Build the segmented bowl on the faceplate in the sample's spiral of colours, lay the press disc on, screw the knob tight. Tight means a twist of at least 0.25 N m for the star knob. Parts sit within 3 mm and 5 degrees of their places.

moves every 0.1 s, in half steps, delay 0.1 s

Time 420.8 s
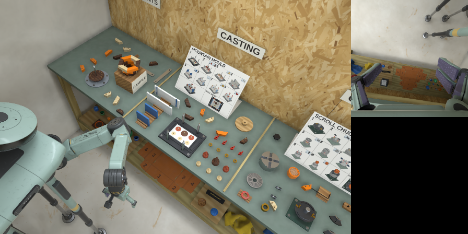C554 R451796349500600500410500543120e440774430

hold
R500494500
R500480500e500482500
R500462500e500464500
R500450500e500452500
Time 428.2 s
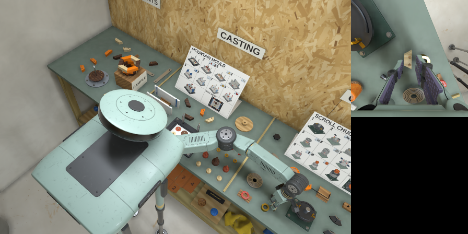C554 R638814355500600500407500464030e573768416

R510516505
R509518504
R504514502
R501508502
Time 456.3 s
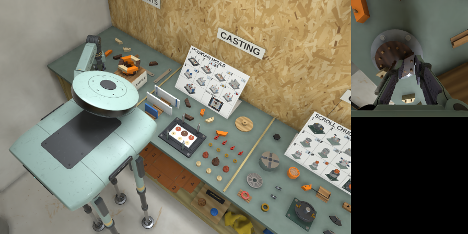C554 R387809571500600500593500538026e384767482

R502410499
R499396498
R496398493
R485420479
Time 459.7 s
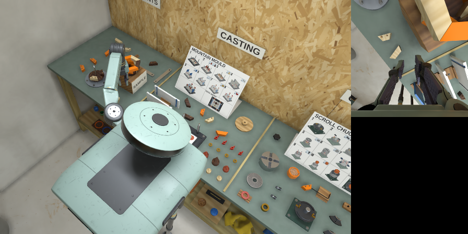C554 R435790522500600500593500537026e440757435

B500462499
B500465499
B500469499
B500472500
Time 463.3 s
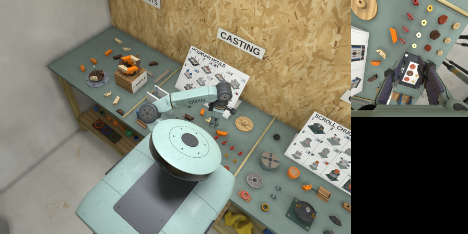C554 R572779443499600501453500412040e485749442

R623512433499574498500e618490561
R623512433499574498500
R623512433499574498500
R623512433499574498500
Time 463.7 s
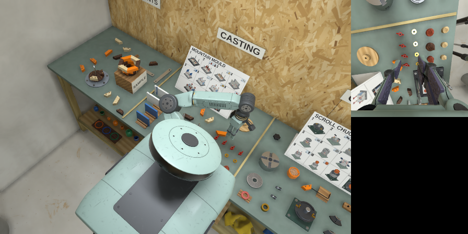C554 R593781431499600501419500441040e511747453

R626512434499574498500
R626514434499574498500
R622514434499574498500
R625516432499576498500
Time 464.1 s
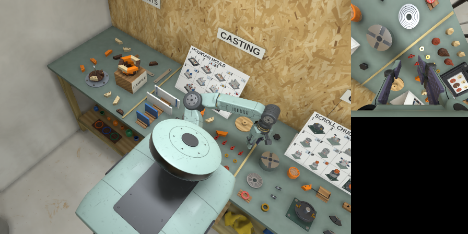C554 R618783417499600500401499490040e541748456

R623518433499574498500
R625520432499574498500e632514463
R625522432498574497500e623510452
R624524435500574496500e618512443
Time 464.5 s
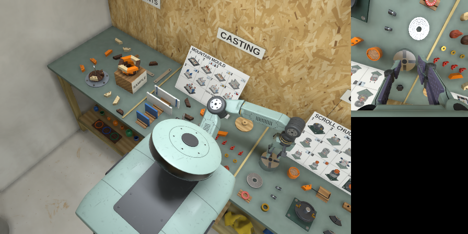C554 R646788402499600500412499547040e570751448

R621526437501572497500
R621530437501572497500
R620536435501572497500
R620542435501570497500
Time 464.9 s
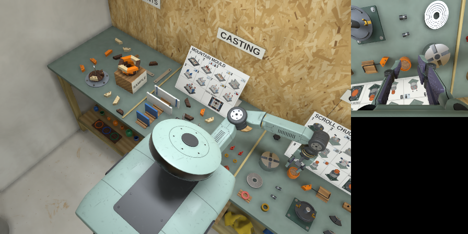C554 R667793390499600500441499581040e592756434

R613552439501566497500
R603560446501560497500
R572564465501542497500
R542562481501524497500
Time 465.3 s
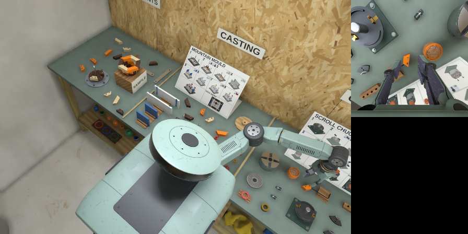C554 R687804379499600500478500597040e608764417

R518554496501510497500
R507546500
R501534502
R499524503
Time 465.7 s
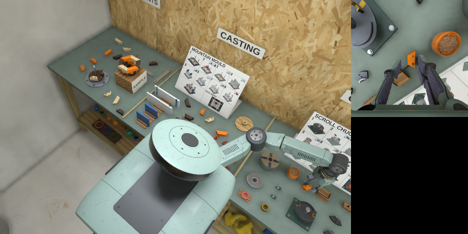C554 R689814378500600500482500598040e609768417

R501514502
hold
hold
hold
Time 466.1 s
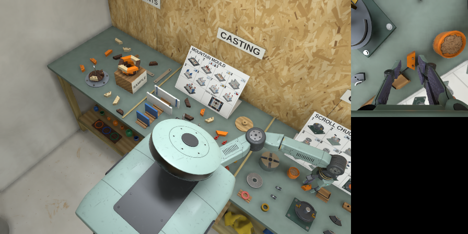C554 R689815379500600500482500598041e609769418

R501508502
R503518505
R501528506
R500532504500500500494
R501526502
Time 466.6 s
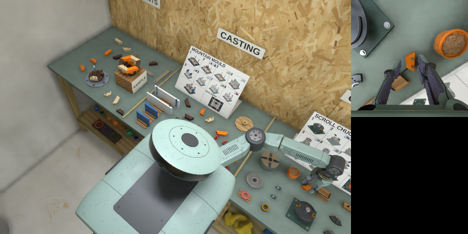C554 R689819380500600500482500598040e609772419

R501516502
R500506500
R500502500
hold
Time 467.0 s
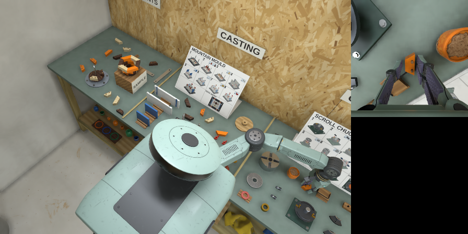C554 R690822380500600500482500598034e609773419

R500502500500500500478
hold
hold
hold
hold
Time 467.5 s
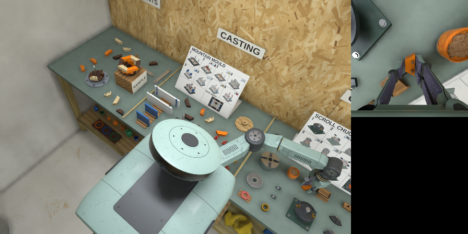C554 R690823380500600500482500598022e609773419

hold
hold
hold
hold
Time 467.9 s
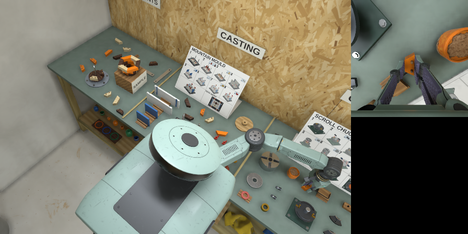C554 R690823380500600500482500598022e609773419

hold
R500490500
R500476500
R500454500
R500440500
R500438500
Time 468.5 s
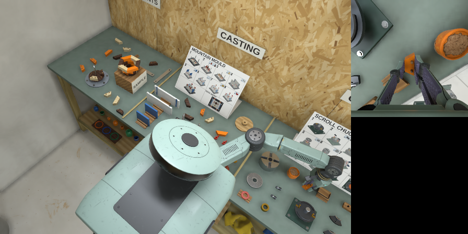C554 R690816380500600500482500598022e609769418

R500450500
R500468500
R500480500
R500492500
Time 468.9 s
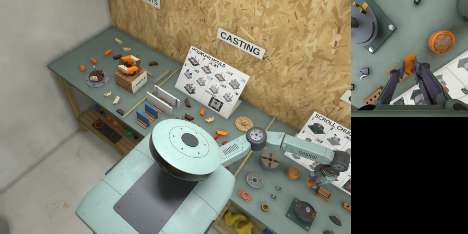C554 R689807380500600500482500598022e609765416

hold
hold
hold
B500502500
B499506500
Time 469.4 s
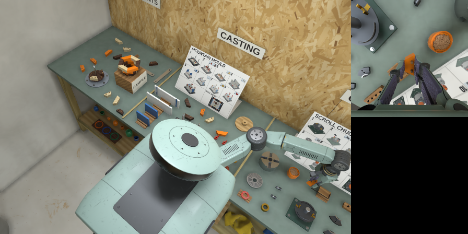C554 R689807380500600501482499598022e609765416

B498510500
B497514500
B496517500
B495521500
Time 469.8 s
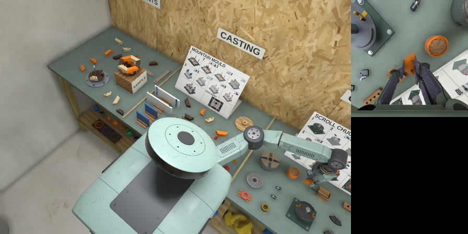C554 R685807382500600501482499598022e604765418

B495525500
B494529500
B494532500
R500498500 B493534500
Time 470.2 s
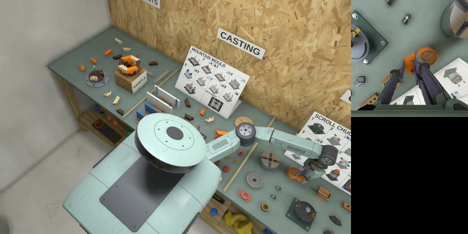C554 R673807388500600500482500598022e594765423

B492537500
B492539500
B491542501
B491543501
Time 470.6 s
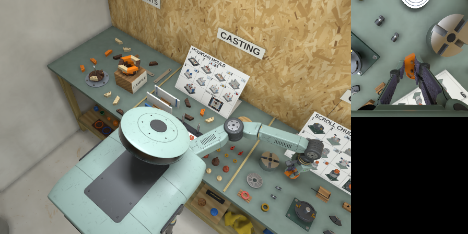C554 R660806395500600500482500598022e579765430

B491545500
B491546500
B490547500
B490547500
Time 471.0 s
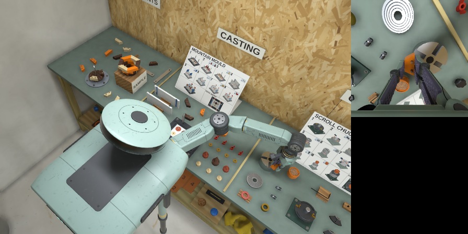C554 R640806405500600500482500598022e562765439

B490547500
B490547500
B491547500
B491545500
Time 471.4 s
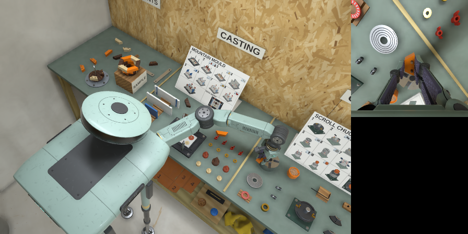C554 R625806412500600500482500598022e544765448

B491544500
B491542500
B492540500
B492538500
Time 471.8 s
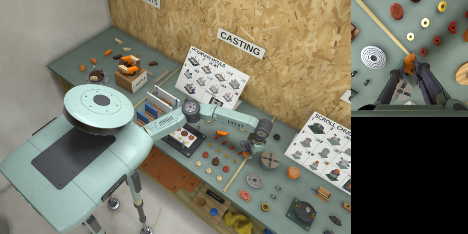C554 R609806420500600500482500598022e528765456

B493535500
B493532500
B494528501
B495526501
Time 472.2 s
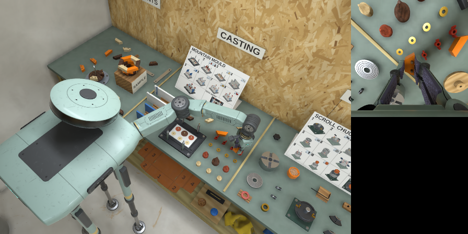C554 R596807426500600500482500598022e516765462

B496522500
B496518500
B497514500
B498510500
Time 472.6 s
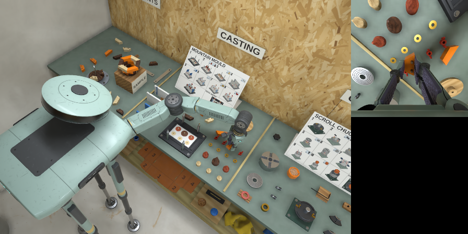C554 R589806430500600500482500598022e508765466

B499506500
hold
hold
R500486500
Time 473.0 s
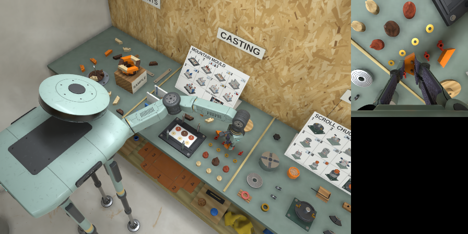C554 R588806431500600500482500598022e507765466

R497468502500498500500
R476446510500488500500
R453434522500476500500
R422434541500460500500
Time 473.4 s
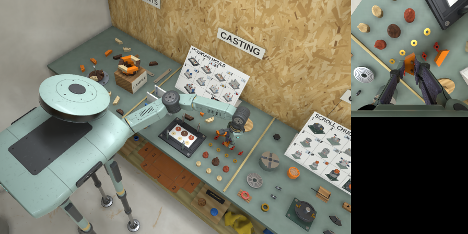C554 R583797433501600501474500596022e504760469

R400444550498448501500
R386458559498442501500
R383464561499440503500
R378472566499438503500
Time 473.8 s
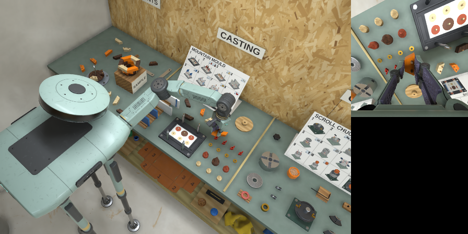C554 R558786446501600501435500576022e486753487

R380476565499436503500
R380480565499436503500
R378482566499436503500
R378484569499436503500
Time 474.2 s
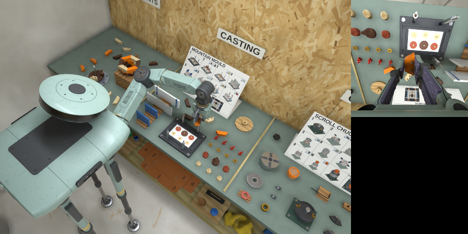C554 R534782459501600501408501540022e462749500

R382486568498438501500
R383488570498436501500
R383488570499436503500
R382490571499436503500e359492500
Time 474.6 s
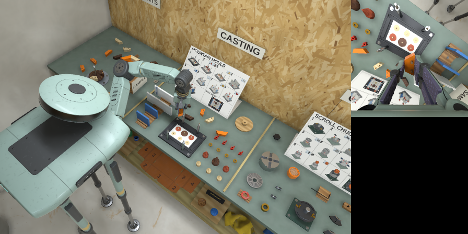C554 R510780473501600501400501497022e434747506

R382490571499436503500e357496490
R381492574498436501500e358502480
R382492575498436501500
R387494575501436502500
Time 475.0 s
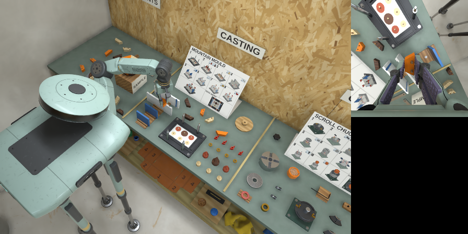C554 R489778486501600500409501459022e405748503

R385494576501436502500
R383494577501434502500
R386494578498436501500
R389496578498438501500
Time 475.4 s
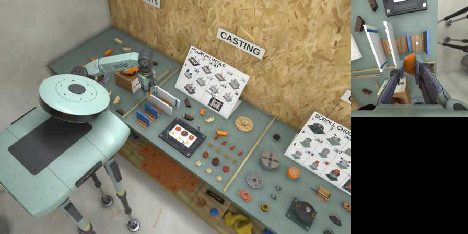C554 R463777503501600500440500420022e383751493

R389496578501438502500e421500436
R387498579501436502500e430488428
R386496582501434502500e443488434
R389498583501436502500
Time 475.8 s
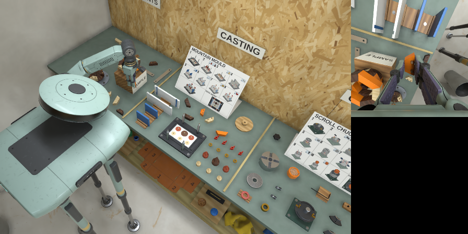C554 R443777517500600500476500403022e368751481

R389500583501436502500
R391502582503438501500
R390502585503436501500
R391504586501436502500
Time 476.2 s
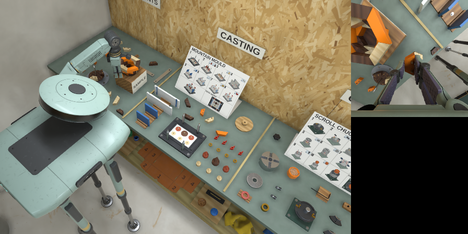C554 R421777534500600500520500402022e363751474

R390508589500436500500
R392512588501436502500
R397516585503438501500
R404524581503442501500
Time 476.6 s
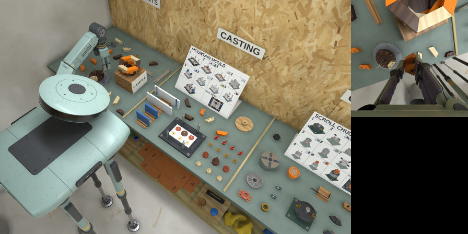C554 R399779551501600499561499421022e364752476

R418532569501452502500
R445540548502468503500e507502512
R474542523502486503500e497502499
R491534508
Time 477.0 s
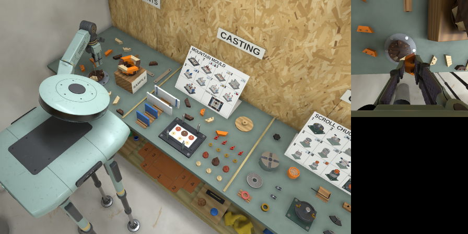C554 R387786561500600500578500438022e365753478

R499524503502498499500
R501514502
hold
hold
